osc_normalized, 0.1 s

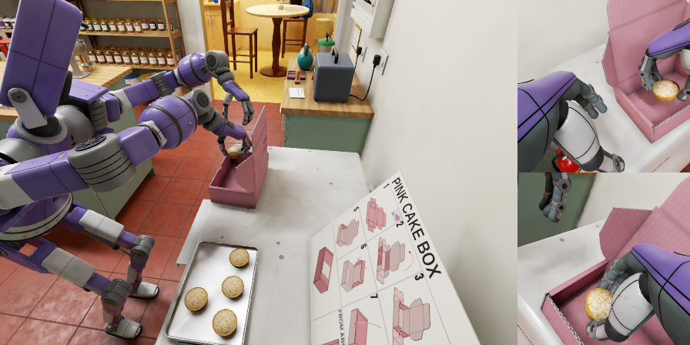R 567 200 100, -3 8 -100, 93 36 0, 41, tips 15 17 124, 21 73 125, 4 73 125, -13 67 121. L 542 344 141, -9 -33 -94, -97 26 0, 64, tips 15 -7 125, 21 -86 125, 4 -86 125, -13 -86 122. Base. Camera 751 -504 593, -11 77 -63, 99 14 0

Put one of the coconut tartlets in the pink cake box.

[0.024, 0.013, -0.089, 0.000, 0.000, 0.000, 0.46, 0.000, 0.000, 0.000, 0.000, 0.000, 0.000, 0.000, 0.000, 0.000, 0.000, 0.000, 0.000, 0.000, 0.000, 0.000, 0.000, 0.000, 0.000, -0.33, 0.000, 0.000, 0.000, 0.000, 0.000, 0.000, 0.000, 0.000, 0.000, 0.000, 0.000, 0.000, 0.000, 0.000, 0.000]
